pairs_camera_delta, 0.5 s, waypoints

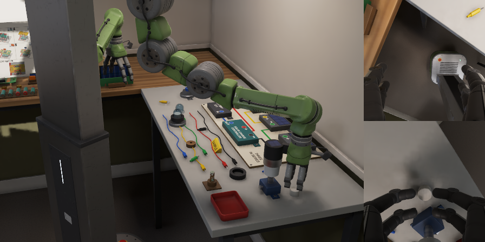R 352 197 1367, 0 90 43, -38 40 -83, 25, tips 18 -21 131, 18 20 131, -18 20 130, -18 -20 130. L -288 -207 1977, 0 90 43, 71 31 -64, 126, tips 18 74 147, 18 -74 147, -18 -74 147, -18 74 147. Base. Camera 807, 0 -90 -43

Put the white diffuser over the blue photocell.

R: position x=+1 y=+32 z=+14 rotation rx=-0.1 ry=+0.1 rz=-0.1 grip=+1 index index_x=+0 index_y=+0 index_z=+0 middle middle_x=+0 middle_y=+0 middle_z=+0 ring ring_x=+0 ring_y=-1 ring_z=+0 | L: position x=+0 y=+0 z=+0 rotation rx=-0.1 ry=+0.0 rz=+0.0 | base forward=+0 left=+0 turn_left=+0.0
